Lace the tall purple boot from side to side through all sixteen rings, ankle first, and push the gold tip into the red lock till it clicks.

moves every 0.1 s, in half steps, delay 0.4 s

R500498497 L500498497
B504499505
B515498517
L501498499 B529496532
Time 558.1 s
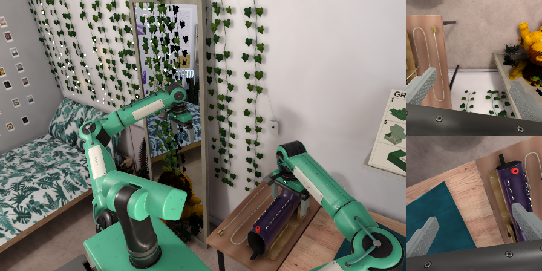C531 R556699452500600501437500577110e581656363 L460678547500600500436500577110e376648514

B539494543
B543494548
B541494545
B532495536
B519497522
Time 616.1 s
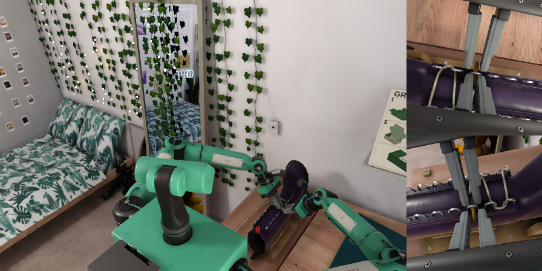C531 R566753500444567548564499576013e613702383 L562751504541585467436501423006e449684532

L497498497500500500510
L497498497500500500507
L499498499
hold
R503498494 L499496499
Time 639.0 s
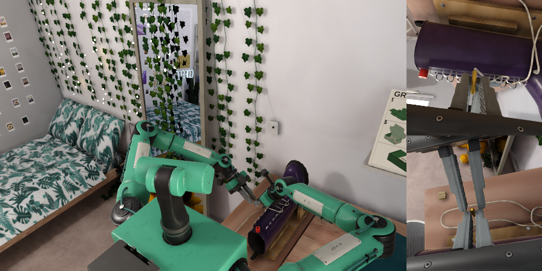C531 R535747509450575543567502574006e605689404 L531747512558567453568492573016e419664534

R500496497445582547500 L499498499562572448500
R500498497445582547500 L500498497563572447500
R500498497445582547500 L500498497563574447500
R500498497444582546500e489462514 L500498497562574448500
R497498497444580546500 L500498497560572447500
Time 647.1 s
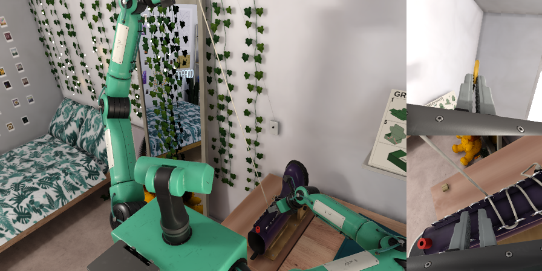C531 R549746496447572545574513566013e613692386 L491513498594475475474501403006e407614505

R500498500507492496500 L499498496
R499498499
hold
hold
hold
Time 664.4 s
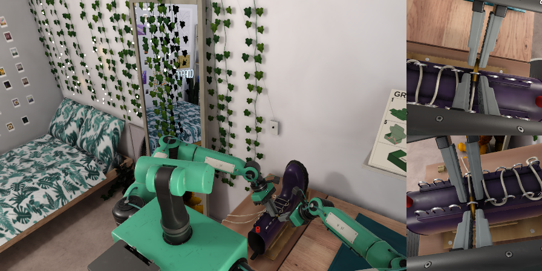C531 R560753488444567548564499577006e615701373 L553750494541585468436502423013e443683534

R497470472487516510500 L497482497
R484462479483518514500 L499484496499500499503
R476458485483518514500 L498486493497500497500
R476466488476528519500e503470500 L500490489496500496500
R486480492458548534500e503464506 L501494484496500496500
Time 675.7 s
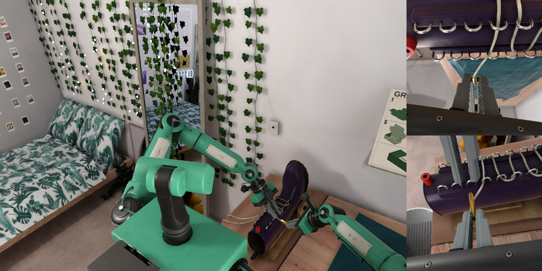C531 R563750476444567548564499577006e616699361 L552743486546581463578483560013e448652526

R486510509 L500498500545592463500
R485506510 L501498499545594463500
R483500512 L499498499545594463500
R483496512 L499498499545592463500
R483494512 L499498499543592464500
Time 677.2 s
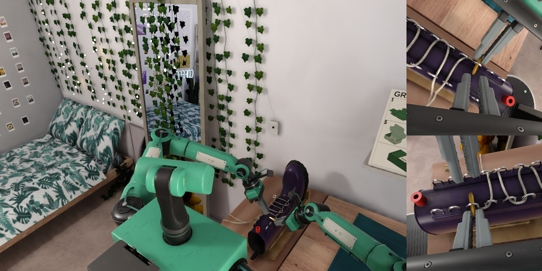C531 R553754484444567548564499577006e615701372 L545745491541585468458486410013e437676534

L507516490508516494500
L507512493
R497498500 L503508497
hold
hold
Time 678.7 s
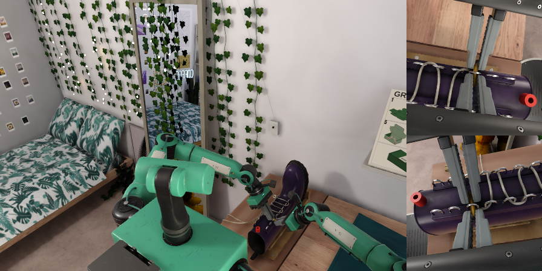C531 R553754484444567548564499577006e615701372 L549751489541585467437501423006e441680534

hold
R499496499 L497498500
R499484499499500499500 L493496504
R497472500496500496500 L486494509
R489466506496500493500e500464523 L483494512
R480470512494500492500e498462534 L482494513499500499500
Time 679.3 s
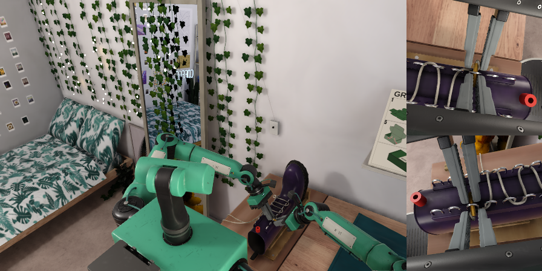C531 R553753484444568547564499577013e615701372 L549751489541585467436501423006e441680534

R476478516493500490500e495472540 L483492512494500492500
R479492516493500490500e492480543 L485488510489500486500
R482504513493500493500e492488537 L489488506487500485500
R486510509496500496500 L493488502489500486500
R492510503 L496492499
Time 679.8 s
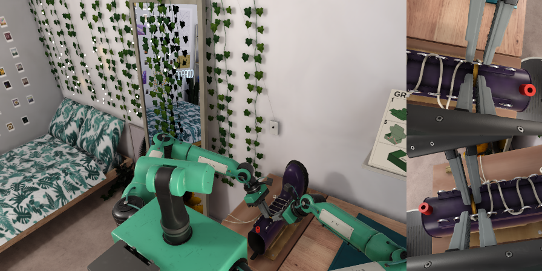C531 R551747487448573544564499577013e615693378 L546749492543583466436502423006e435681535

hold
hold
hold
R499496499
R499494499500500500487
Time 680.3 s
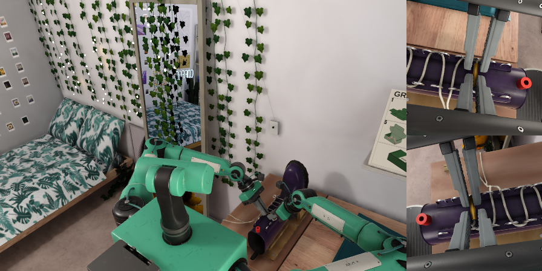C531 R548748489451577542564500577013e614691383 L544747493551576460436501423006e428686536

hold
hold
hold
L499500499500500500510
L499500499500500500507
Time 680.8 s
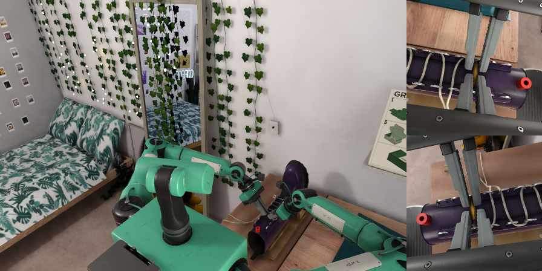C531 R548748489451577541564500577006e614691383 L544747493551576460437501423006e428686536

hold
hold
R497498497497500497500 L499496499500500497500
R497502497490500487500 L494490500493500490500
R497504500483500478500 L487486504486502483500
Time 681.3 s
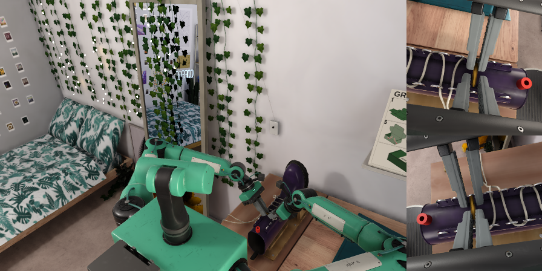C531 R548748489451577541564500577006e614691383 L544747493551576460437501423013e428686536

R499506501478502473500 L482492510481502479500
R497506500480502475500 L479502516481500476500
R499504499486500480500 L479510516484500479500
R497502500491500489500 L480514514489500486500
R496502501500500500500 L486516509496500496500
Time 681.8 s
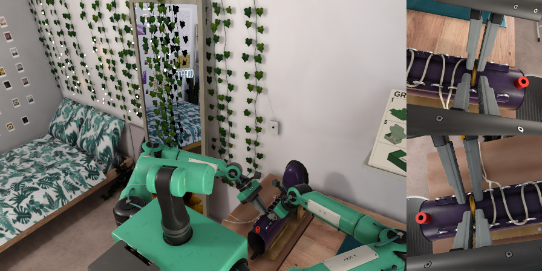C531 R547749489464588531565500576006e612684391 L541746495559565452436501423013e420693536

R493502504507500507500 L494518503504500504500
R489502509509500511500 L501514496507500510500e521482504
R485504510509500511500 L506510494509500511500e526476505
R483504512510500510500 L503506494509500511500e526474505
R485504510507500507500 L500504497510500510500
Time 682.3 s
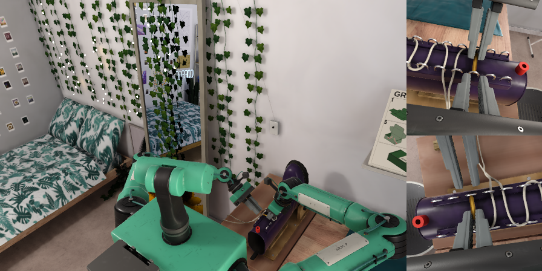C531 R546750490468590528565499576006e609682396 L538750498563558449436502423013e412702534

R490500504504500504500
L500498497
hold
hold
hold
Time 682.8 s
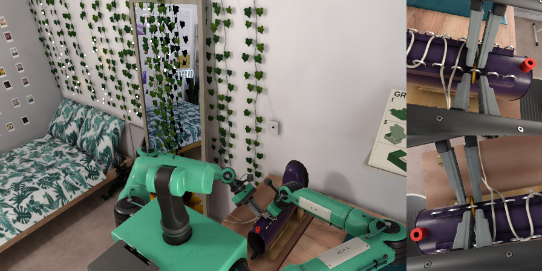C531 R543752493461586534565499576006e610686396 L539752497558566453436502423013e416696535

hold
L501498499
hold
L500498497
hold
hold
L499498499501500501487
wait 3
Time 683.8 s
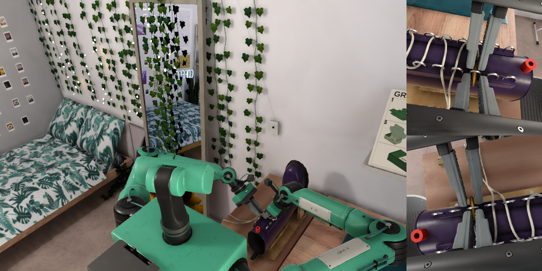C531 R543752493461586534565499576006e610686396 L539752497558566453436502423013e417696536

R500498500500500500510
R500498500500500500507
hold
L500498497
R499498496 L499498499
R499494496 L493498504
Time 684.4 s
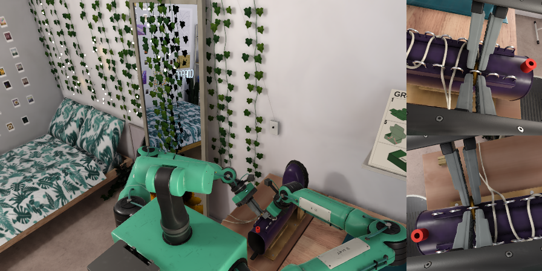C531 R543752493461586534565499576015e610686396 L539752497558567454436502423006e417695536

R500492497 L483500512
R500488497 L473500519
R500484497 L466500523499498501500
R500482497 L461494523496496501500
R500482497 L462486516493492504500
R500482497 L470474502490486510500
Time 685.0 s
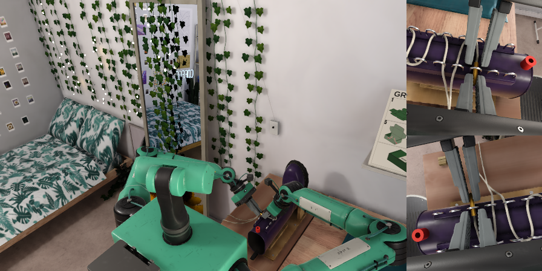C531 R543751493461586534565499576013e610686395 L536752499558567454436502423006e413696535

R499482496501500501503 L480464486486482514500
R494484497503500503500 L486460478483480514500
R490488499504500504500 L488462475479476519500
R486492497504500504500 L494476483464458532500e506466503
R484496499504500504500 L498490493447438543500
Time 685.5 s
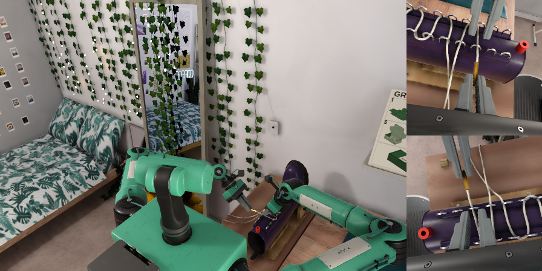C531 R543746493461586534565499576013e610684394 L528749503558567454443493418006e404693534

R484500499504500507500 L501498496441430549500
R483502500504500507500 L500500497438428552500
R484504499506500506500e499506504 L500498497438426552500
R483504500506500506500e497508503 L499498499438426552500e517460500
R483504497504500504500 L499498499440426553500
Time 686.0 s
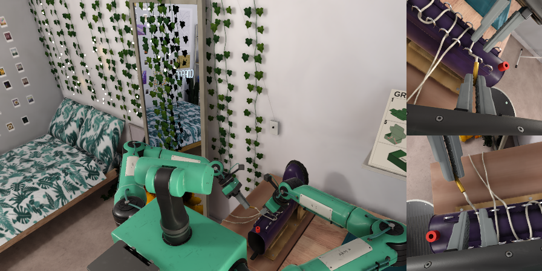C531 R540744493458583537564499576016e610685394 L526743499558567454485453413006e404685535

R483504497504500504500 L500498497440426553500
R484504499506500506500 L500498497438426552500
R486504500506500506500 L499498499438426552500
R484504499506500506500 L499498499437426553500
R483504500503500506500 L500498497438428552500
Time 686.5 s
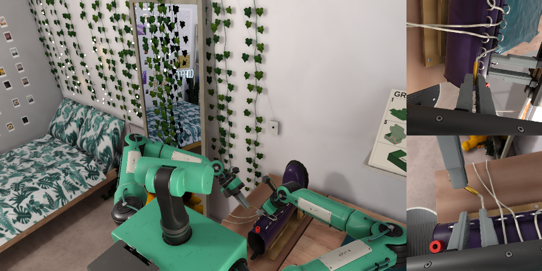C531 R536746493453579540565499576016e610687394 L526743500558567454561427469006e407674535

R482502507501500504500 L500498497438426552500
R479500513 L500498497444432549500
R478498514 L499498499465458530500
R478498514 L499498499486486511500
R482498513 L499498499499498501500
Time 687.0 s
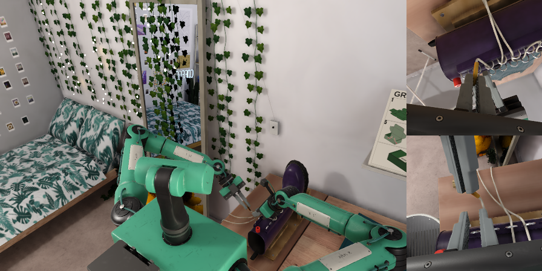C531 R531747494449575543564500576016e610691395 L526743499558567454575478562006e412663533

R486498509
R494498503 L499498496500500500500
hold
hold
hold
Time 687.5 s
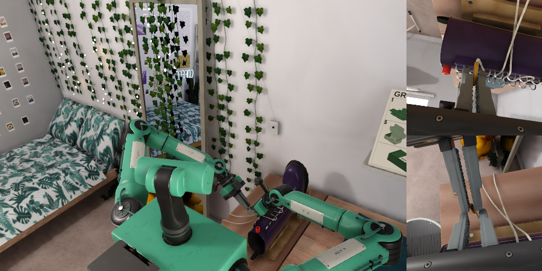C531 R526748498449575543564500576016e607691400 L526743500558567454564498577006e414660532

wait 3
R500496497
R499494496501500499484
hold
R500498497500500500500
R500498497
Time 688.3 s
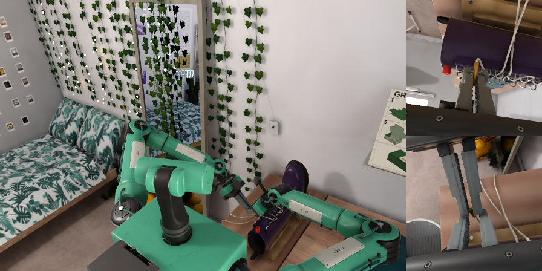C531 R526748499449574543564500576016e607691401 L526743499558567453564499577006e414660532

L500498497500500500510
hold
hold
hold
L499500499501500499500
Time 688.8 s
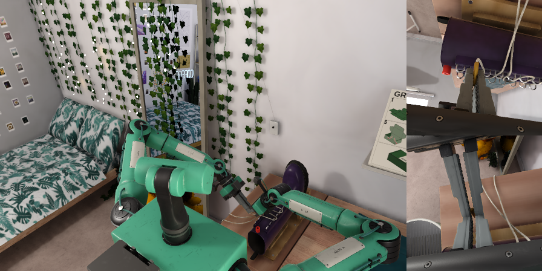C531 R526747498449575543564499576006e607691400 L526743499558567453564499577006e414660533

L492510506506504497500
R500498497499502501500 L482522513510510493500
R500498497493512507500 L476526516511512491500
R499498499483526514500 L478526514514518489500
R499498499466548529500 L486514509532538473500
R500498497452570540500e497488506 L496504501550560457500
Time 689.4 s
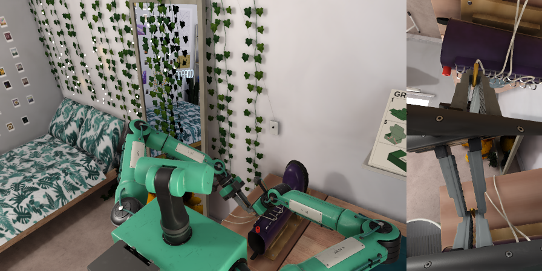C531 R526747498449574543565500576006e607690400 L525745500558567454565496576016e412662533

R500498497445580545500 L500498497560570450500
R500498497444582546500 L501498499562574448500
R500500497445582547500e497486506 L499500499563574450500e493528502
R499498499445582547500 L500498500563574447500e487540502
R499496496445582547500 L500496497563574447500
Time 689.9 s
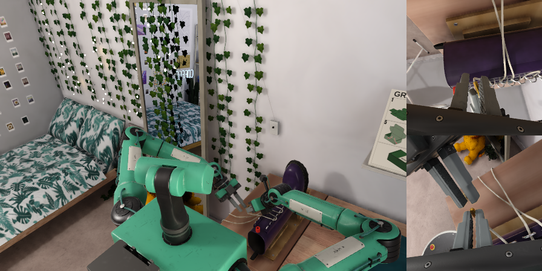C531 R526747498449575543586541530006e607688401 L521749503558567454581453534016e405672534

R500498497444582546500 L499500499562572448500
R500500497444582546500 L500500497562572448500
R501498499445582547500 L501498499562574448500
R500498497445582547500 L501496496562574448500
R500498497445582547500 L501498496562574448500e496530499
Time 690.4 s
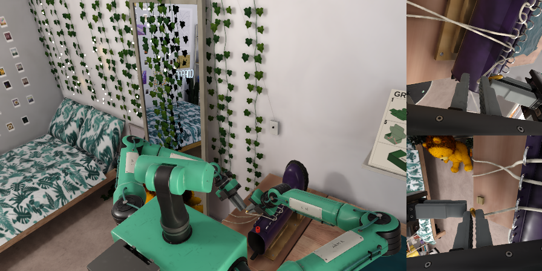C531 R526747498449574544556567451006e607682402 L521749504558567454550426454016e401683534

R499498496444582546500e493474507 L500498497562574448500
R499496499447576546500 L500498497559570451500e499522499
R496490501462554533500 L503494494539548466500
R493488502478532517500 L510492490520524483500
R494488500489518509500 L513492487510512493500
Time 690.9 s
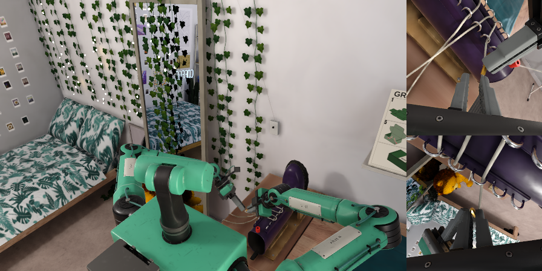C531 R526747498449574544473535410006e605676403 L521749503558567454471464411016e399692533

R497490500494510506500 L511490489508508494500
R499494499497504503500 L508492489506506494500
L506492491504506496500
L503496494
hold
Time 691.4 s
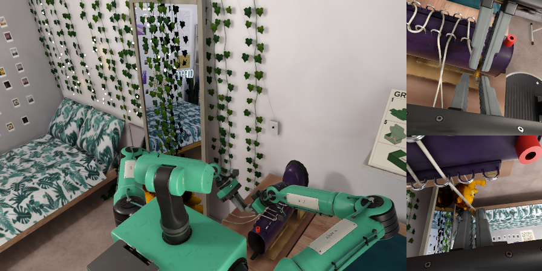C531 R525745499449574543436501423006e604671405 L523748502558567454439498421016e400693534

hold
L500498497
hold
L499496499
L499494499501500499484
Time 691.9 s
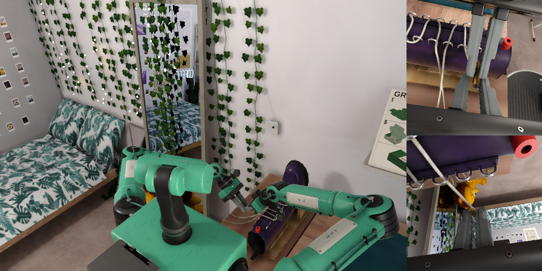C531 R525745499449575543436501423006e604671405 L524747501558567453436501423016e401693534

L499494499
hold
hold
R500500497500500500510
R500500497500500500507
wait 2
R500496497
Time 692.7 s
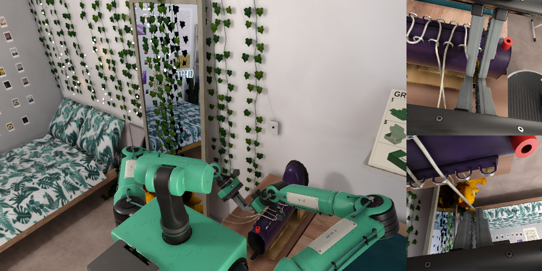C531 R525745499449574543436501423006e604671405 L524747501558567454437502423006e401693534

R504492493503494497500
R511486486507488493500
R528488474508482486500 L503502494
R541494464508478480500 L504506493
R548500457504478479500 L507512490
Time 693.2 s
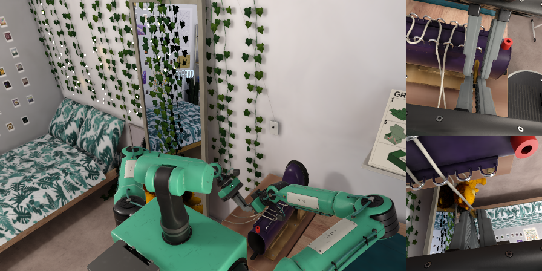C531 R525744499449575543437502422013e604671405 L524746501558567454436502423006e401693534

R550504457501478479500 L510516490501500501500
R550508457501478476500 L511516489
R545508460504474476500 L511516489
R528502474519450471500 L511516489
R510498490535424467500 L511514489
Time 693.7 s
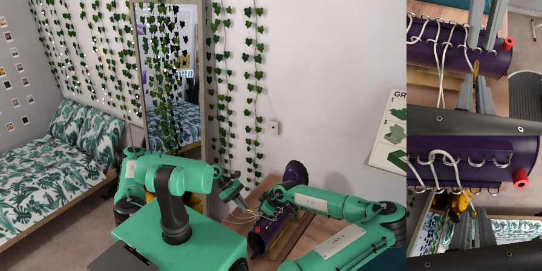C531 R536743490455581538454516412013e608670395 L525749500558567454436502423006e403694534

R500500497542410463500e503522500 L514508489
R499500499543408461500 L515502487
R499498499545406463500 L515498484
R499498499543408464500 L517496483
R500500497545408463500 L518494481
